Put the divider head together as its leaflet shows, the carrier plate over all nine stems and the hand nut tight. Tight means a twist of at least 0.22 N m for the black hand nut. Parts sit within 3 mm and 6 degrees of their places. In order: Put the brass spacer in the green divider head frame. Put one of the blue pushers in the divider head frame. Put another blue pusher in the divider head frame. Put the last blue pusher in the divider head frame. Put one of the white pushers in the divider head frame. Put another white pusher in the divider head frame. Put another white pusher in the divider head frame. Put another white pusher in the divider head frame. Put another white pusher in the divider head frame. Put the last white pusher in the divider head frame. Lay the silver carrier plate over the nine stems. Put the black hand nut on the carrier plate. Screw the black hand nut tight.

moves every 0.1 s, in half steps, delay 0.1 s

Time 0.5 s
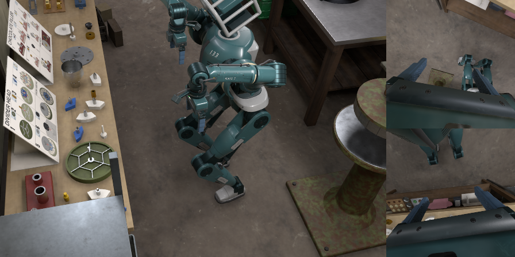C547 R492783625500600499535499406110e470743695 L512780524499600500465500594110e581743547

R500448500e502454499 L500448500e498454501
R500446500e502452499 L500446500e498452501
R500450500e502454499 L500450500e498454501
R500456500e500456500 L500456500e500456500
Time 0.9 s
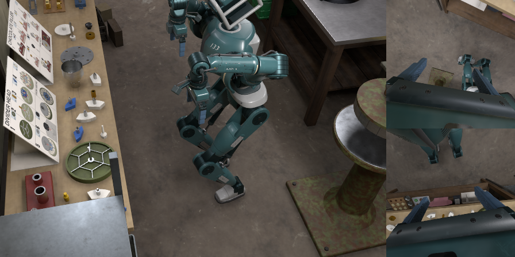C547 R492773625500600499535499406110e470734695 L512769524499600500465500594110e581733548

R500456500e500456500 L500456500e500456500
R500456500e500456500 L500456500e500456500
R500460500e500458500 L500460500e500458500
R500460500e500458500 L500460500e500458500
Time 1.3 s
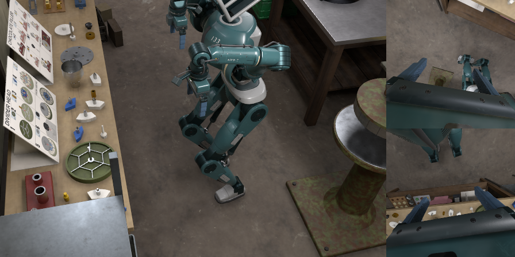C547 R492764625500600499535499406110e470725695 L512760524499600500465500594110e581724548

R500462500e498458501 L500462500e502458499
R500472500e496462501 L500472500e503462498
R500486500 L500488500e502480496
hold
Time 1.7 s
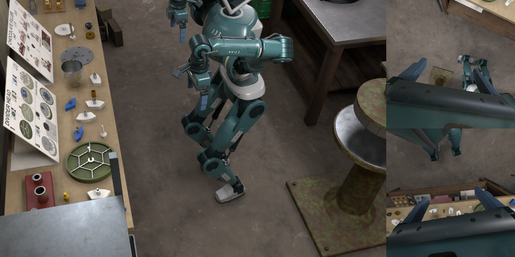C547 R492758625500600499535499406110e469717695 L512755524499600500465500593110e582717547

R500500500 L500500500
hold
hold
hold
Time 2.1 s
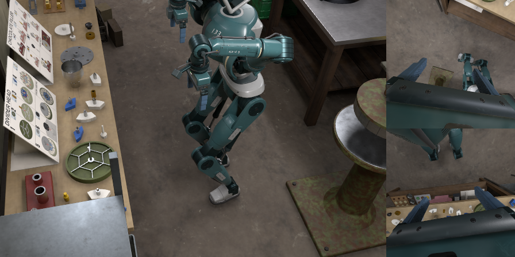C547 R492758625500600499535499406110e469717695 L512755524499600500465500594110e582717547

B504502503
B511507507
B520513513
B528518519
B535523525
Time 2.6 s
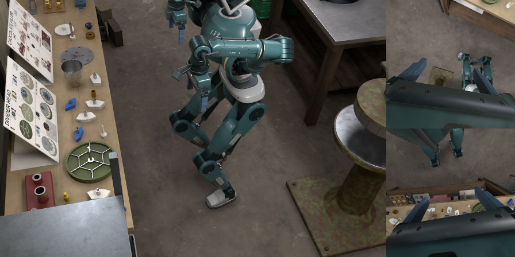C547 R489758618500600499538499407110e463717685 L511754518499600499462500593110e580717541

B542528530
B548532534
B553535537
B556538540
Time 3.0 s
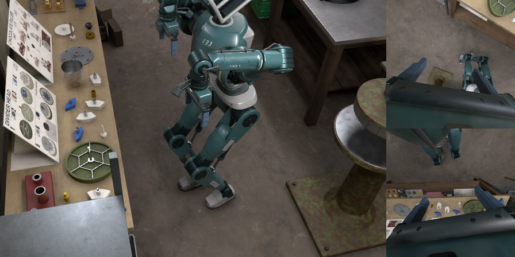C547 R480758594500600499546499411110e448717657 L512755497499600499454500589110e578717525

R500500500 B558540542
B559540542
B559540541
B557539540
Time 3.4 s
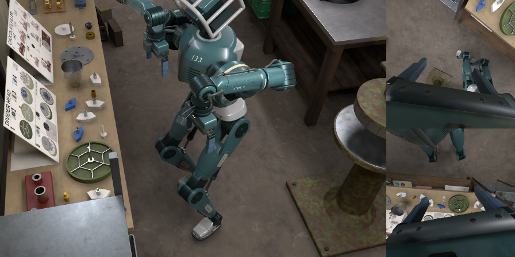C547 R472758561500600500556499417110e432717619 L515755468499600500444500583110e578717504

B554537539
B550534536
B545530532
B540526528
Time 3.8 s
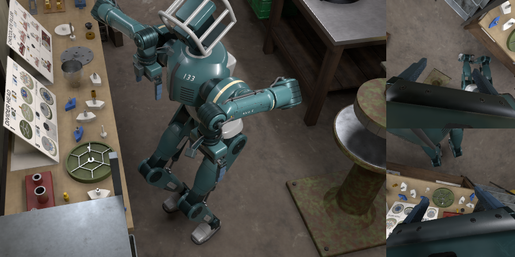C547 R468758530501600500565500424110e423717585 L521755442499600500435500576110e579717486

B534522524
B526516518
B517511512
B508505506
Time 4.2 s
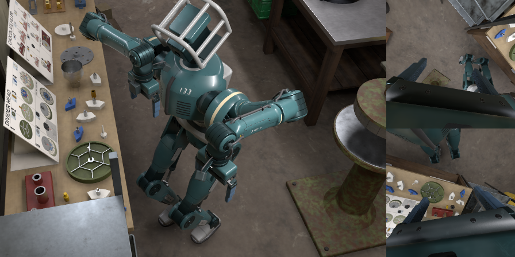C547 R467758513501600500569500428110e419717569 L525755429499600500431500572110e580717478

hold
hold
hold
hold
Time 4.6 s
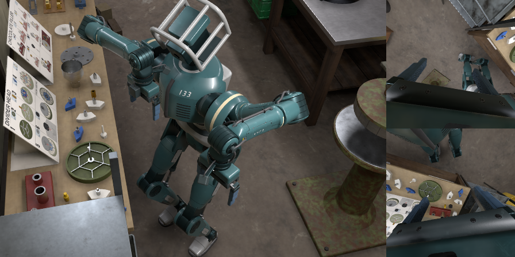C547 R467758511501600500570499429110e419717566 L526754427499600499430500571110e581717476

hold
hold
R479512519500508500460
R459524540501516502460
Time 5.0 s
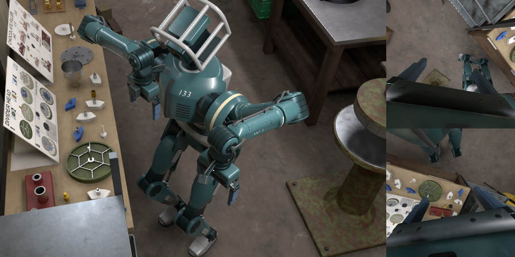C547 R467758511501600500570499429110e419717566 L526755427499600499430500571110e581717476

R437536560501522502460
R425544571500528500460e441522584
R418550578500532500460e441528601
R416550582500532500460e446538605
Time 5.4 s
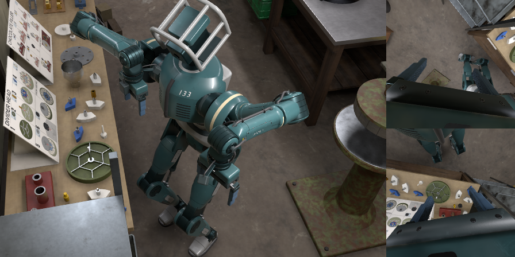C547 R453766524500600499556500417076e405722584 L526755427499600499430500571110e581717476

R415550585500532500467e451548609
R413552586502534499500e459556613
R413552586503534501500e470562615
R416552586501532502500e481570617
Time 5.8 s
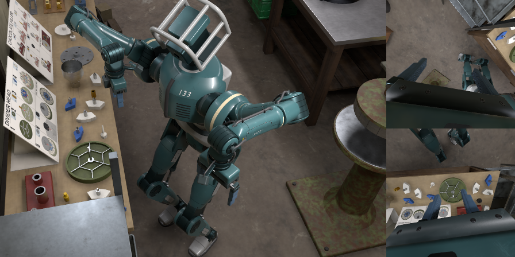C547 R436777541501600499535499406040e396734607 L526755427499600499430500571110e581717476

R420552591501534502500e492578619
R425552595501534502500e504586619
R429552597501534502500e518592618
R432552600501532502500e535594614
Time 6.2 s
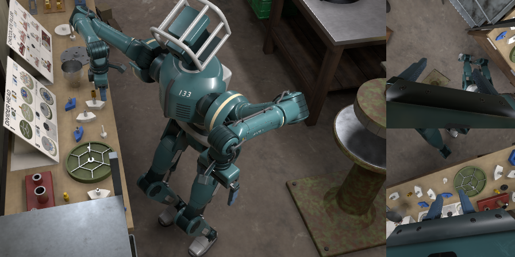C547 R419788560500600499511499401039e397752633 L526754427499600499430500571110e581717476

R439552605501532502500
R445550608501532502500
R450552612501534502500
R456552613501534502500
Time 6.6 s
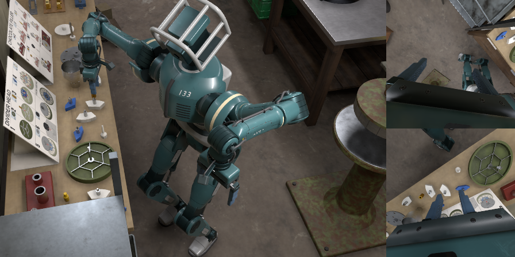C547 R407800582500600499487499401039e410774654 L526755427499600499430500571110e581717476

R462552614503534501500e607572575
R465552616503532501500e621536570
R467554617503532501500e627502566
R465558616501534502500e625474555
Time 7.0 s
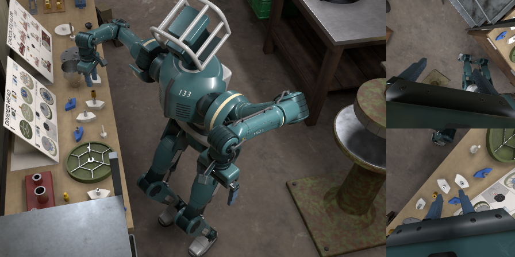C547 R401810602501600499467499406039e427784666 L526754427499600499430500571110e581717476

R467572607501534502500e608448540
R470584591501532502500e580454525
R480592560501528502500e543480509
R490592531501522502500e516496501
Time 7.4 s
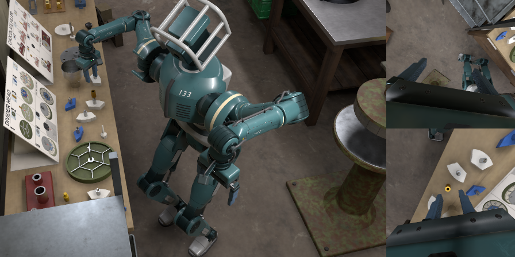C547 R394827626500600499443500418039e451777675 L526754427499600499430500571110e581717476

R495580511501514502500e503504501
R498560504e496508498
R497530499e493504497
hold
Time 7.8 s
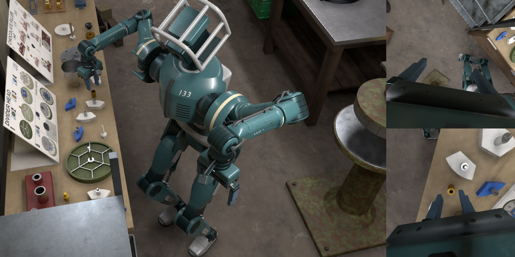C547 R394842628500600500436500423039e451778675 L526754427499600499430500571110e581717476

R500500500
hold
R500504500
R497518502
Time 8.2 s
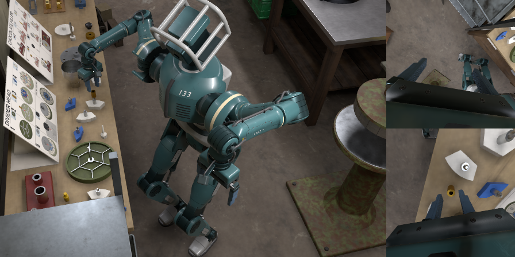C547 R394842628500600500436500423039e451777675 L526755427499600499430500571110e581717476

R497536502
R498544501
R498542501e488504496
R498526501e493508497
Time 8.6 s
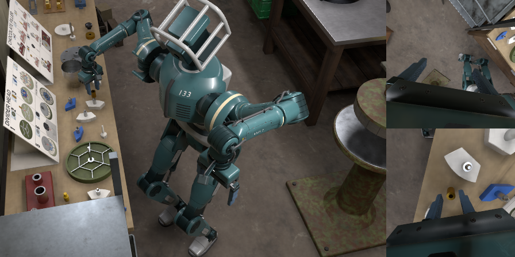C547 R393849628500600500436500423039e449777675 L526755427499600499430500571110e581717476

R500510500
hold
hold
R500500500502500499461
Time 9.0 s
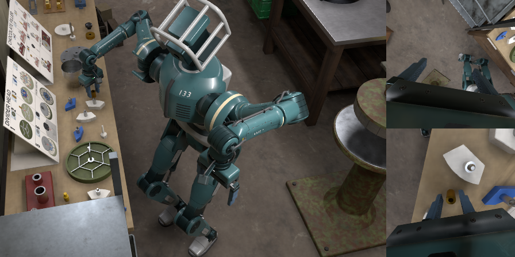C547 R393852628500600500436500423039e449778674 L526755427499600499430500571110e581717476

hold
hold
hold
hold
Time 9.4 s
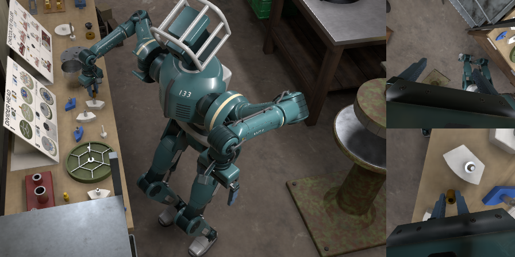C547 R393852628500600501436500423021e449778674 L526755427499600499430500571110e581717476

hold
R500496500
R500470500
R500440500
R500410500e514494503
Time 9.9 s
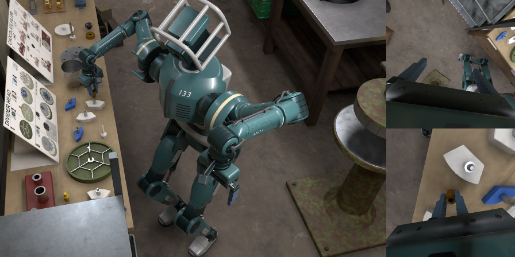C547 R393848629500600501436500423021e450777675 L526755427499600499430500571110e581717476

R499392496e504498499
R500388476499498498500e487498499
R505394451e461496493
R510426416502496499500e428494484
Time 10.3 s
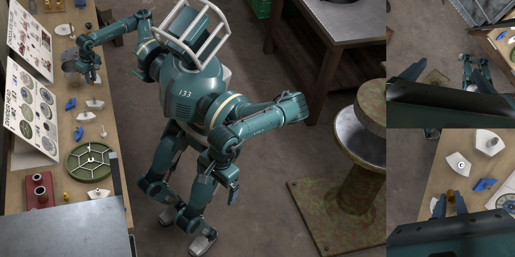C547 R393826626500600500437500423021e448776674 L526755427499600499430500571110e581717476

R512456387500494500500e402490470
R514484372499492498500e387488459
R516494368499494498500
R517500369500494500500
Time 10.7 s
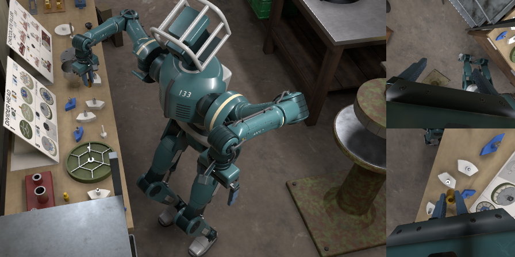C547 R396818602501600501440501420021e426774666 L526755427499600499430500571110e581717476

R516500368498494501500
R517502369497494499500
R516502368497492499500e398486386
R516500368498492501500e409484374
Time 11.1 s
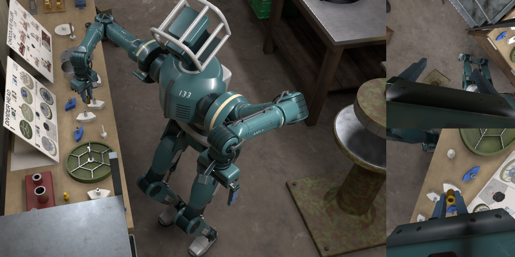C547 R399818575501600501444501417021e402771646 L526755427499600499430500571110e581717476

R514500369498494501500e423482371
R516500368500494500500
R516502371499494498500
R515506383497494499500
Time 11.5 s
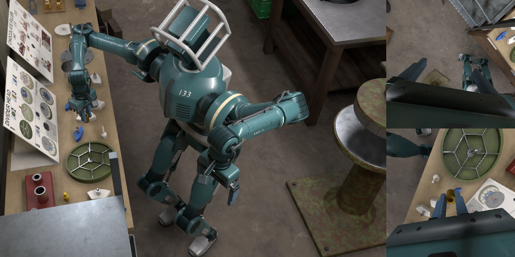C547 R403818548501600501448501415021e388768617 L526755427499600499430500571110e581717476

R510510398498494501500
R507518425498496501500
R503526452
R501518477498498501500
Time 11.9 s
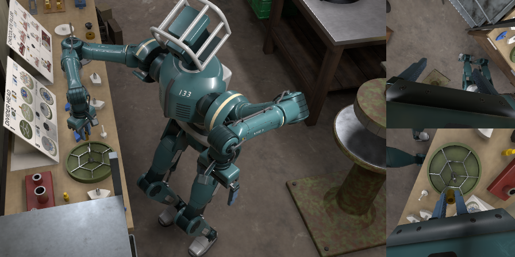C547 R405820530501600501451501413021e386769602 L526755427499600499430500571110e581717476

R500506493
R499500498
hold
R500500500
R507504495
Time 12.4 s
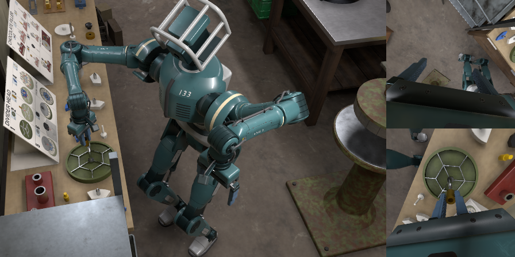C547 R405822527500600500451500413021e386770599 L526755427499600499430500571110e581717476

R513506491
R512510492e501496487
R504510495
R500512500
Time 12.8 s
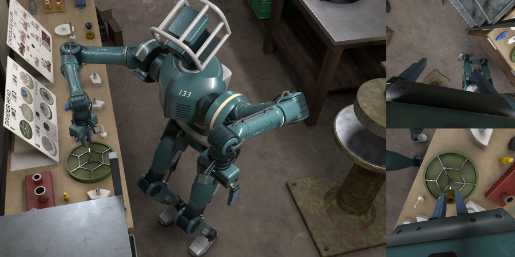C547 R407824526500600500451500413021e386770597 L526755427499600499430500571110e581717476

R500514500
hold
R500504500
hold
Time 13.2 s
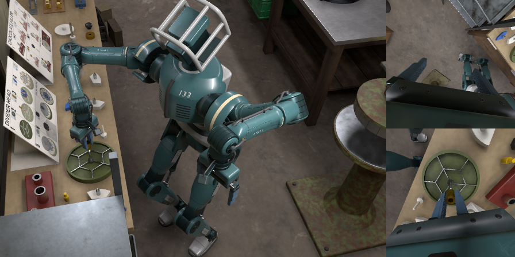C547 R407826526500600500451500413021e386771597 L526755427499600499430500571110e581717476

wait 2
R500528500
R502556499
R502574499
R502572499
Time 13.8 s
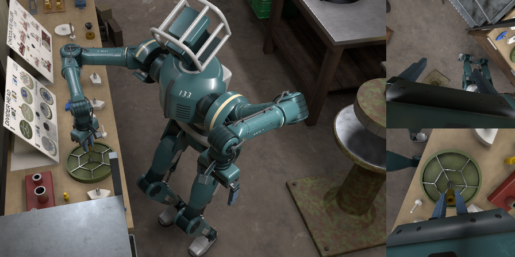C547 R407834525500600501451501413021e386775596 L526755427499600499430500571110e581717476

R500556500
R500536500
R500516500
hold
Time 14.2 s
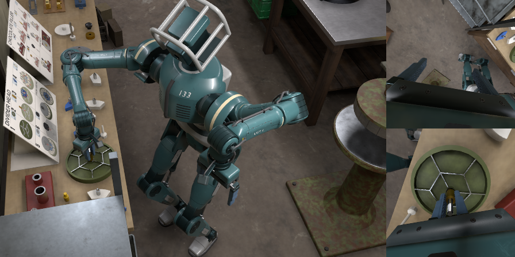C547 R407844525500600500451500413021e386779596 L526755427499600499430500571110e581717476

hold
R500500500499500498512
hold
hold
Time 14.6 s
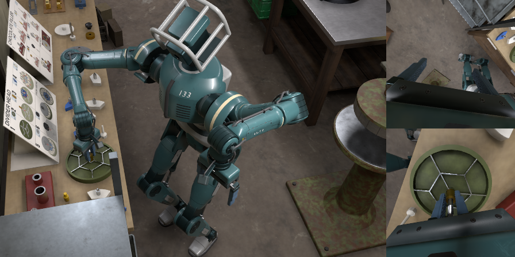C547 R407845525501600500451500413031e386779596 L526755427499600499430500571110e581717476

hold
R500496500
R500474500
R498446501
R494420509
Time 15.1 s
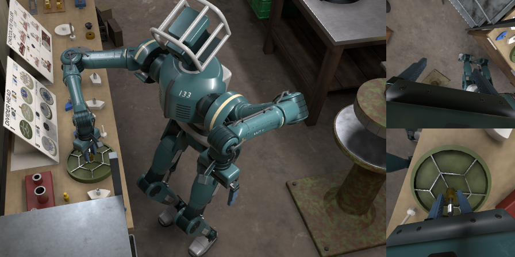C547 R407841525501600500451500413033e386777597 L526755427499600499430500571110e581717476

R487410523500498500500
R471420554e503464561
R458442580500496500500e510472585
R449468598e519484608
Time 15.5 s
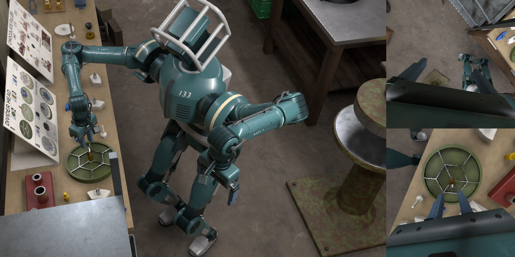C547 R403824533501600499452500412033e387770609 L526754427499600499430500571110e581716476

R448492604502496499500
R446510602
R449526598501496502500
R459548579
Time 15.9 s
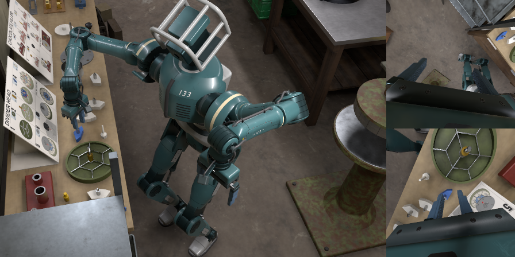C547 R392823554501600499454500411033e393771632 L526755427499600499430500571110e581717476

R473562552500498500500
R487562523502498499500
R496550508
R500528500
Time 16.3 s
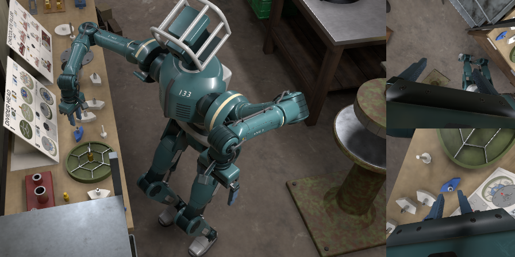C547 R387835564501600500456500410033e396773637 L526755427499600499430500571110e581717476

hold
hold
R500500500
R500504500
R498520501
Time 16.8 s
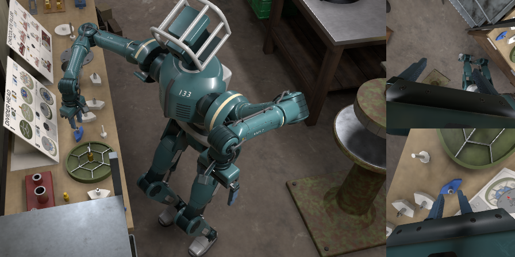C547 R387837564501600500456500410033e396774637 L526755427499600499430500571110e581717476

R497540502498500501500
R497550502
R498548501
R500530500
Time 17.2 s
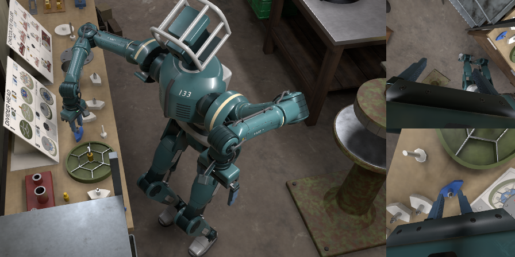C547 R386845564500600499456500410033e396776637 L526755427499600499430500571110e581717476

hold
hold
hold
R500500500500500500467
hold
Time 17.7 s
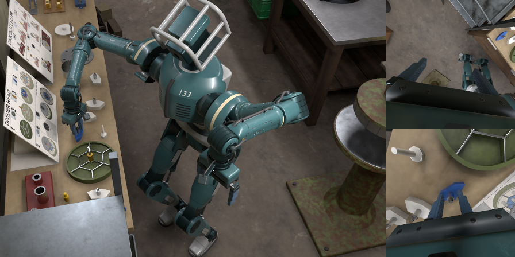C547 R386848564500600499456499410032e396776637 L526755427499600499430500571110e581717476

hold
hold
hold
hold
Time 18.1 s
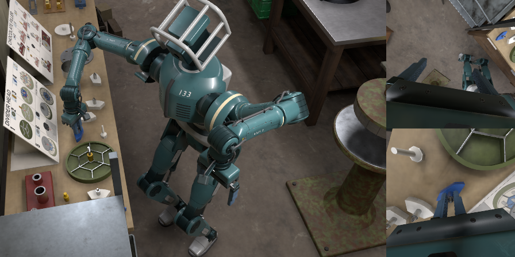C547 R386848564500600499456499410015e396776637 L526755427499600499430500571110e581717476

R500484500
R500454500501500502500
R499420498
R500394500
R504386488502502499500e493474490
